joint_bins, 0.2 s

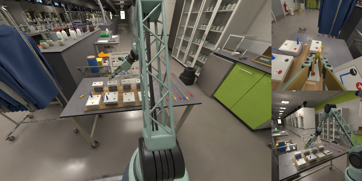R joints 47 35 108 62 60 -136, 712 -353 173, 55 54 -64, 70 -71 0, 13. Torso joints 25. Base. Camera 31 141 645, 46 -62 -63, -80 -60 0

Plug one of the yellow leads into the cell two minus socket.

128 128 128 128 128 128 0 128 128 128 128
